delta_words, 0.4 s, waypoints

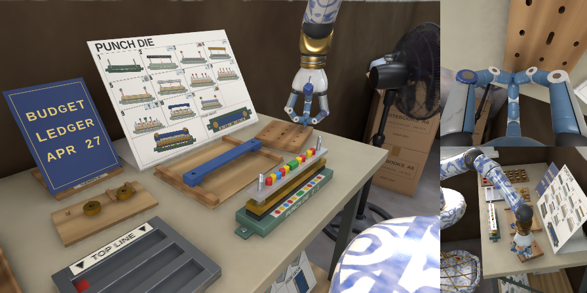R 228 286 717, 0 100 0, -65 0 76, 5, tips 0 -11 132, 8 5 132, -10 6 132. Base. Camera 1126, -1 44 90, 100 2 0

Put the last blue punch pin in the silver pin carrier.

R up 20 close 5t500503498i495498496m505497497 B500500500
